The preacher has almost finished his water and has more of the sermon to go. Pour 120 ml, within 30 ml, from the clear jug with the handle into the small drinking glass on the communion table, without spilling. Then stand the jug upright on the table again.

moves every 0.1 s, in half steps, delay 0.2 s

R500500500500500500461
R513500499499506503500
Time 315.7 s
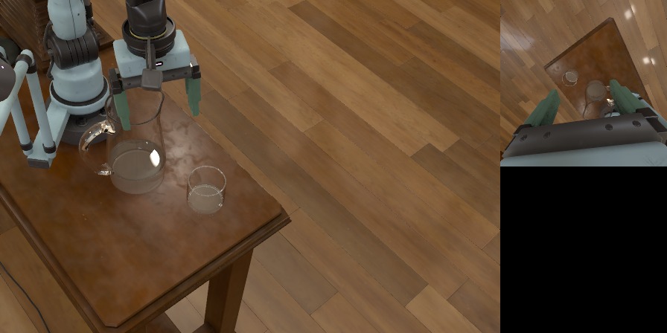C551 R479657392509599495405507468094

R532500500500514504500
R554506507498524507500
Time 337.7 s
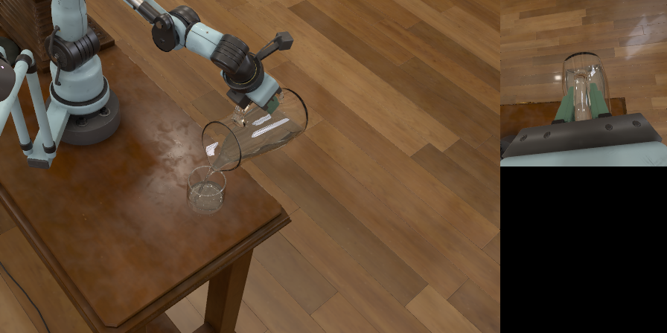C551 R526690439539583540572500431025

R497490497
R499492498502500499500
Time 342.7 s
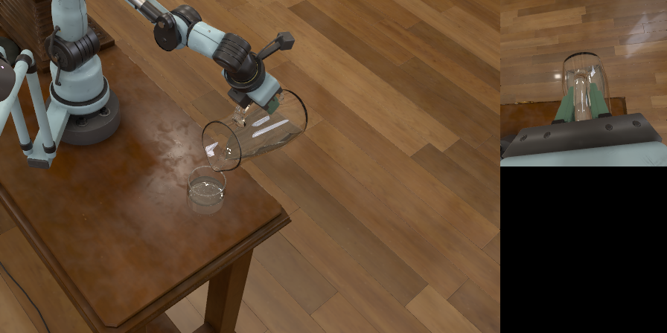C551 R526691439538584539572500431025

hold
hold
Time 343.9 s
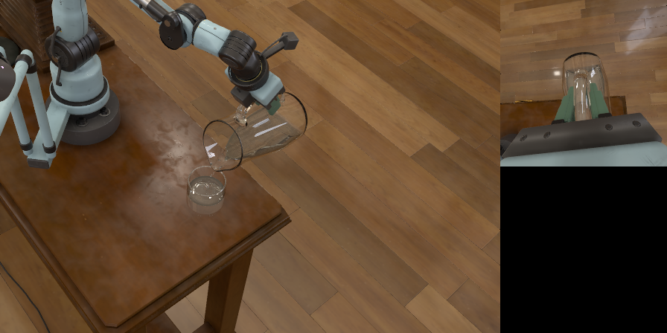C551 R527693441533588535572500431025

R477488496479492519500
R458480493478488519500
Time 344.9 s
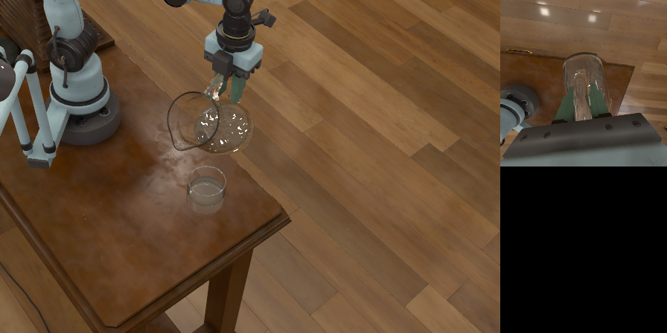C551 R504692445497600495587500450025

R441506514470484516500
R443508509469484514500
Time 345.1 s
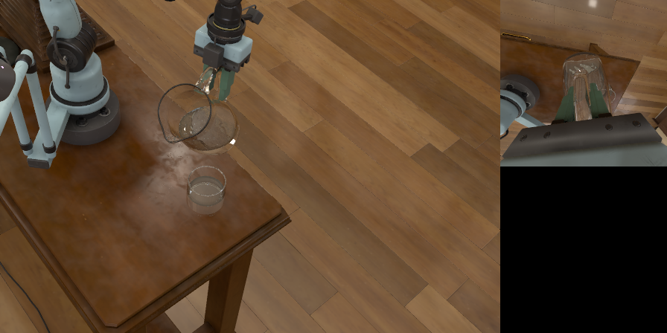C551 R497693446493598484589499455025

R445510502468486512500
R448512494470486512500
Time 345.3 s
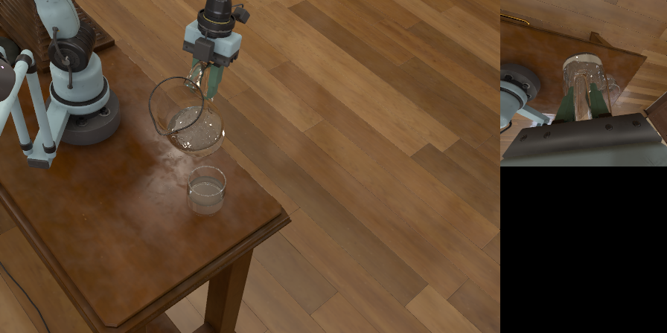C551 R491695448489596473592499461025

R451516489468486512500
R452520482466486513500
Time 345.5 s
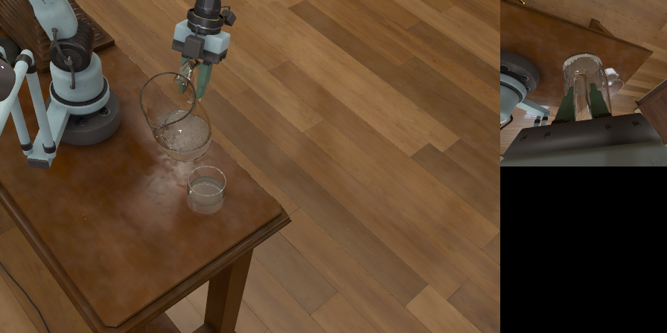C551 R486697447487592463594499466025

R453522478466486511500
R459524473469488508500
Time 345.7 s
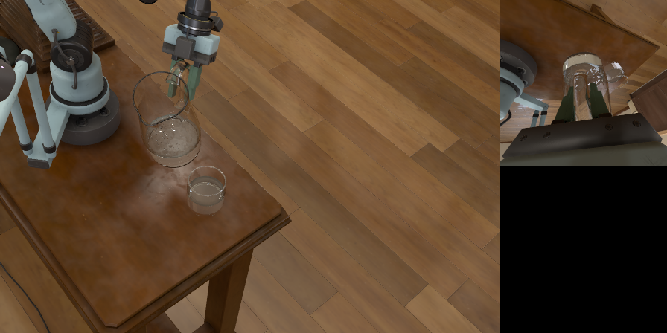C551 R481700446486586452596499471025

R466526473472490506500
R473526474477492507500
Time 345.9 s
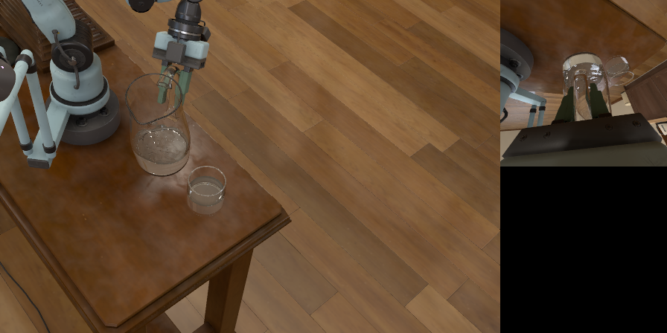C551 R476703443486581442597499475025

R481526479481494505500
R489524489486498503500
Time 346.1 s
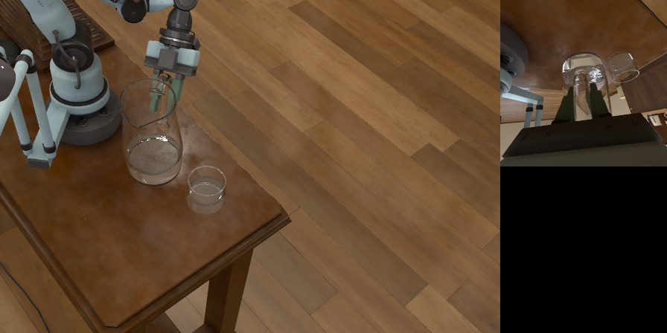C551 R473706440487576436598499479025

R496522495
R499516498
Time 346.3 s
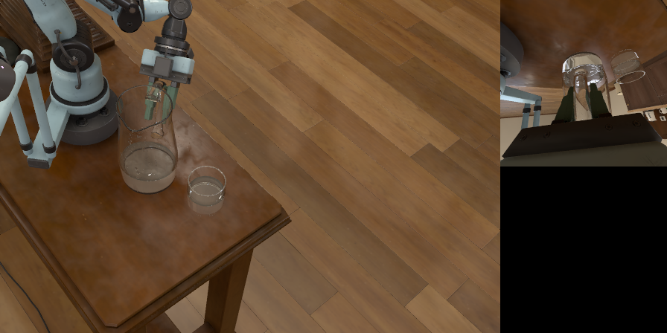C551 R472710438487573433598500480025

R500508500
hold
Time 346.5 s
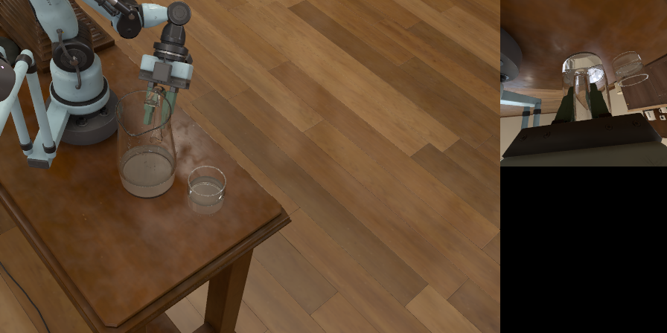C551 R472712438486573433598500479025

R500500500
hold
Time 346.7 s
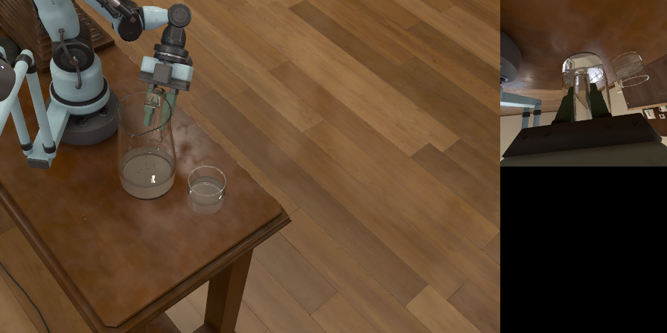C551 R472713438486572432598500480025

hold
R499504498496500501540
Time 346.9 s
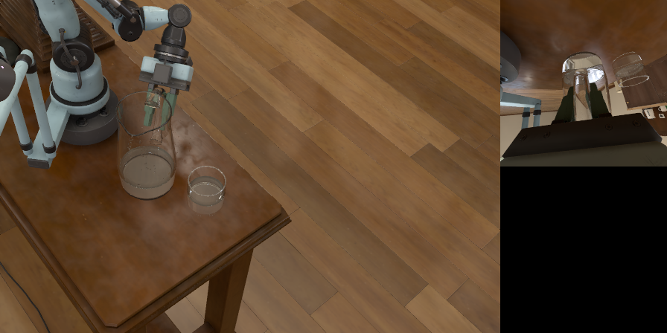C551 R472713438486572432598500480025

R499504498496500501540
R499502498498498501540
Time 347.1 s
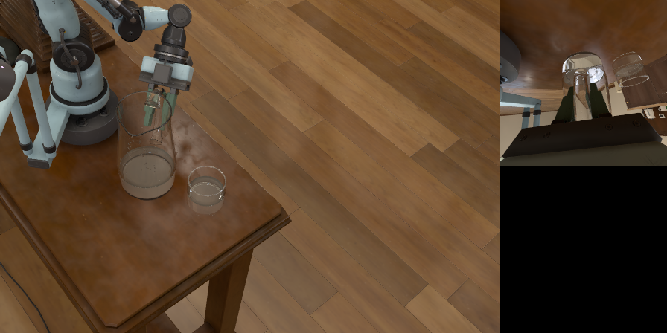C551 R472713438486571431598500479025

R499500498500498500540
R500500500500500500540
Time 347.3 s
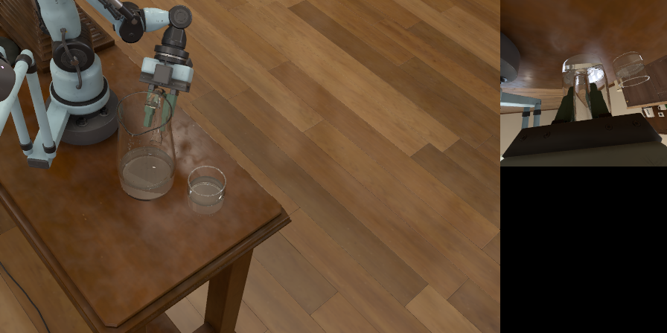C551 R472713438486571431598500480027

R500500500500500500528
hold
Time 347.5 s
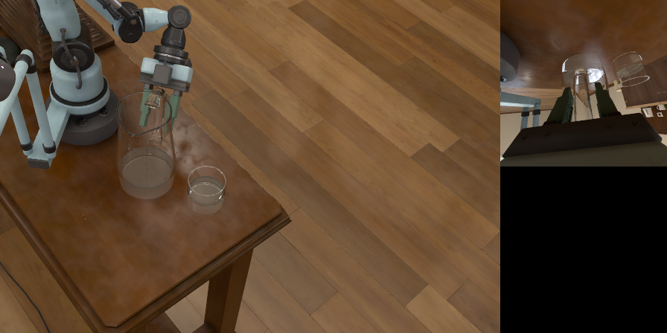C551 R472713438486571431598500480056

hold
hold
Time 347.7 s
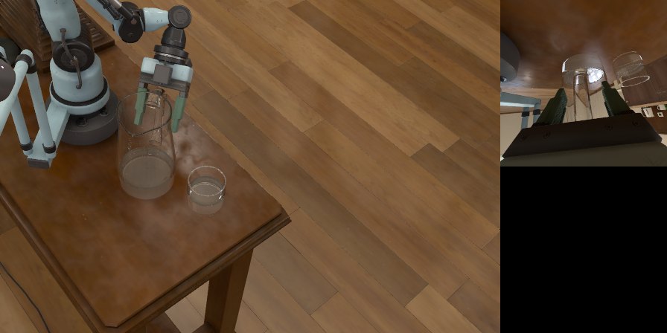C551 R472713438486571431598500480065

hold
hold
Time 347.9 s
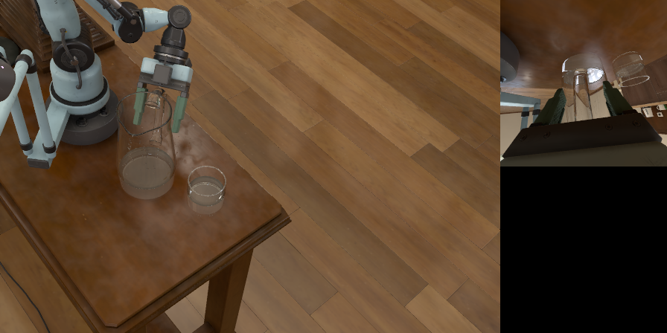C551 R472713438486571431598500480070

hold
R501498504502500499500
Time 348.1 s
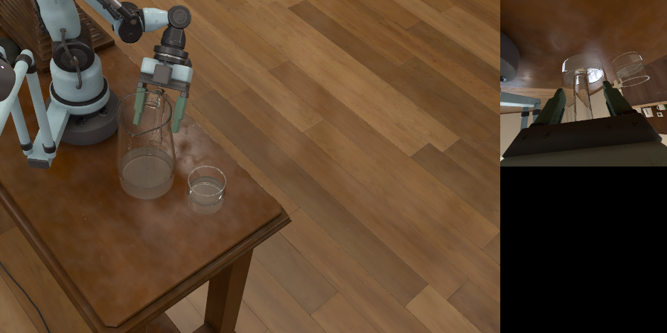C551 R472713438486571431598500480070

R502492510
R504478516506500500500
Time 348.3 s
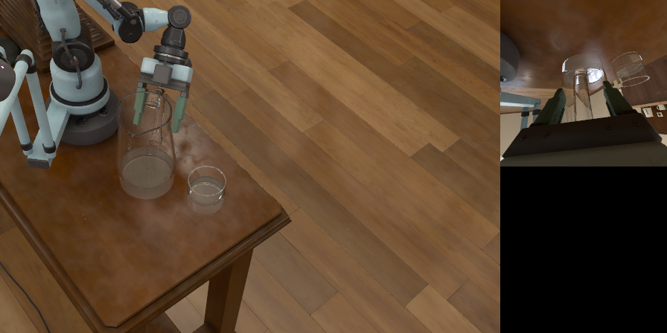C551 R472713438486571431598500480070

R505462518512500498500
R505446518518500497500
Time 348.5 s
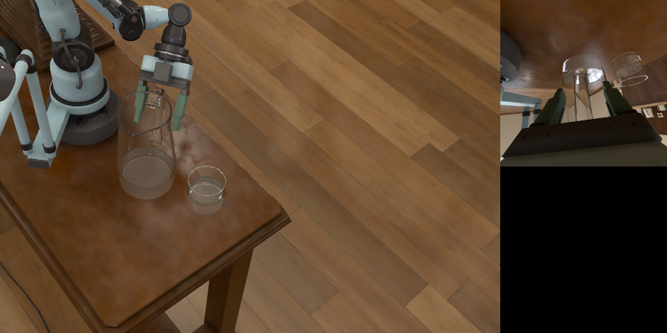C551 R472711440486572432598500480070

R502434516522500496500
R502426516522500496500
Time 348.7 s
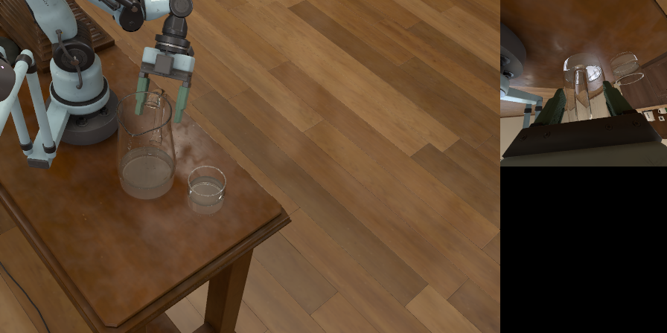C551 R473705442487577437598500480070

R503416518526500494500
R504406522528500495500
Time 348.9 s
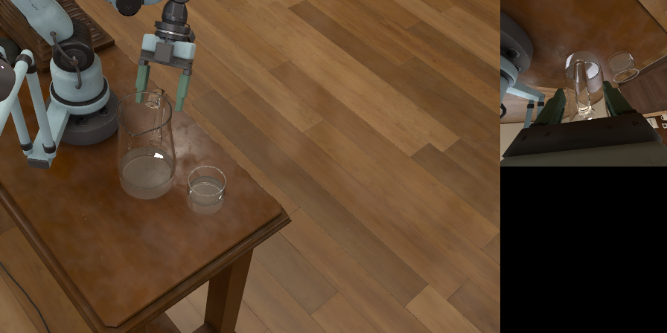C551 R473698444489582444598500480070

R504406520528500495500
R503416518526500494500
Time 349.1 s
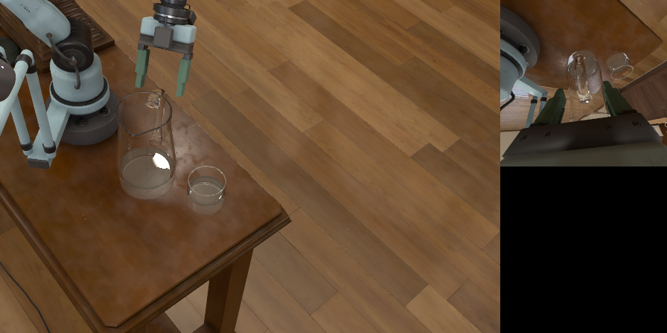C551 R473688446490587452598500480070

R503434514520500496500
R504454511514500497500
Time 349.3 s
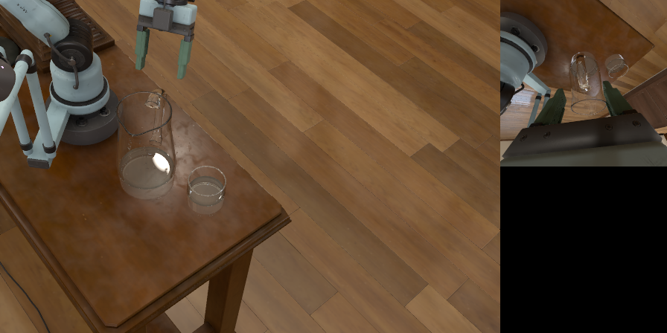C551 R473679448492592461598500480070

R503472507508500499500
hold
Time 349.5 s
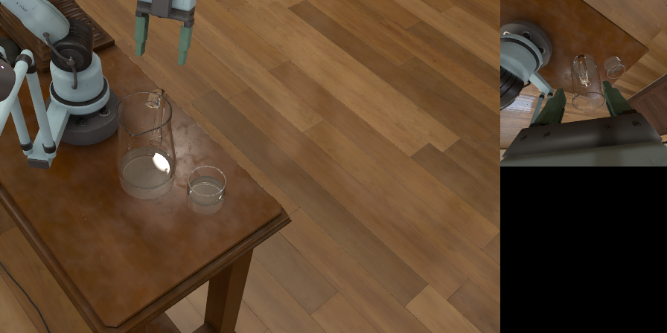C551 R474674449493594466598500480070

hold
hold
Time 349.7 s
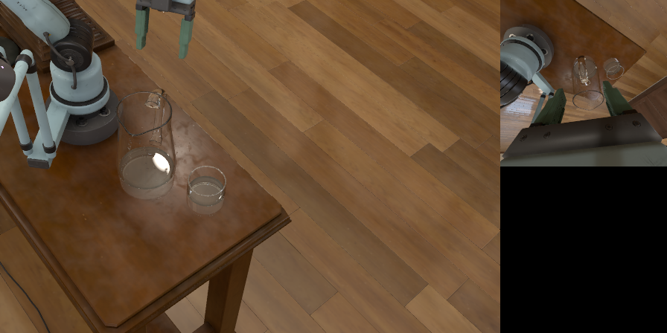C551 R474672450493594468598500480070

hold
hold
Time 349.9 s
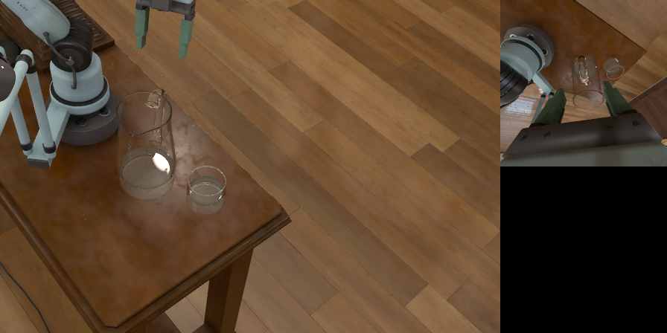C551 R474672450493594468598500480070

hold
hold
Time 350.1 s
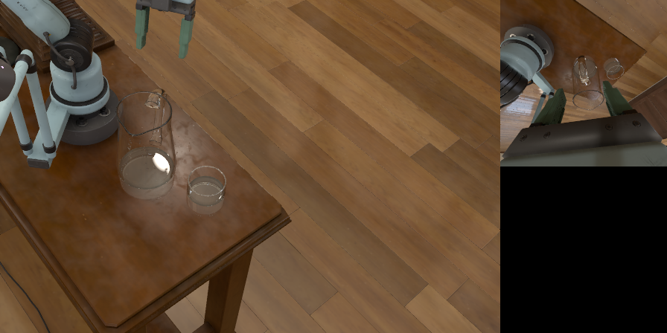C551 R474672450493594468598500480070

hold
hold
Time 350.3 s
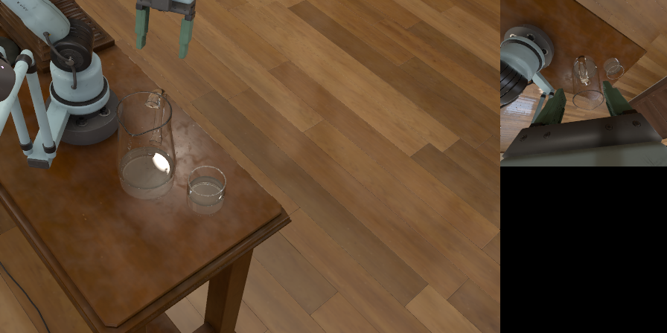C551 R474672450493594468598500480070

hold
hold
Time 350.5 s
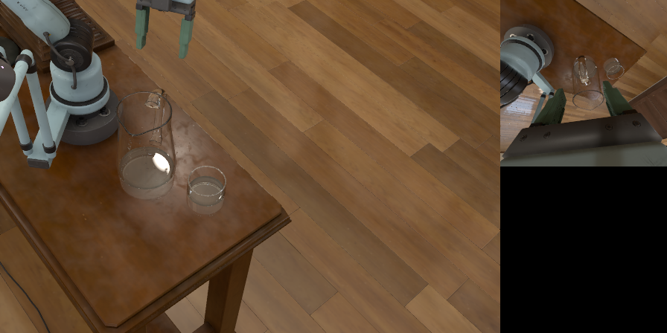C551 R474672450493594468598500480070

hold
hold
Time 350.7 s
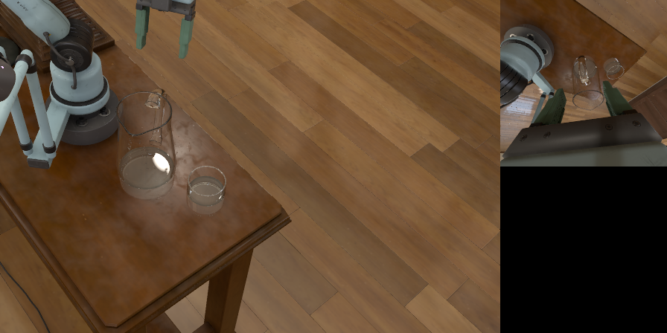C551 R474672450493594468598500480070

hold
hold
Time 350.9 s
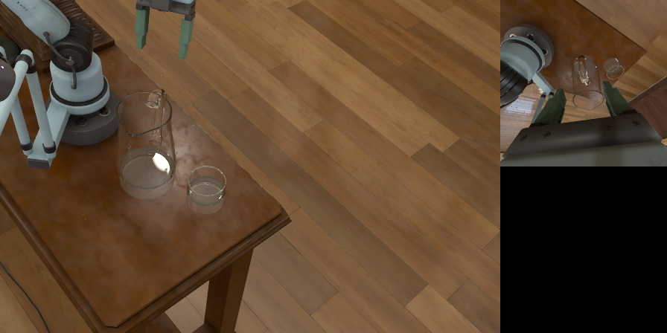C551 R474672450493594468598500480070

hold
hold
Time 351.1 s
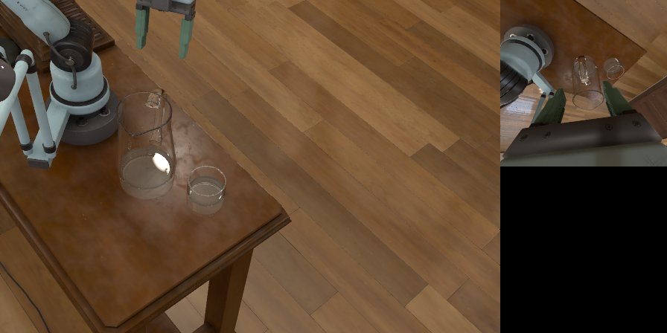C551 R474672450493594468598500480070

done
